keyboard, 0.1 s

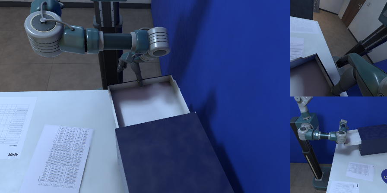R -16 663 588, -1 99 -15, -70 10 70, 96, tips 14 -11 123, 21 106 124, 4 106 125, -13 107 122, -28 104 102. Camera 885, 5 80 60, 100 -6 0

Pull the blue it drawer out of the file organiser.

> a5 r2 w19 i2 x9
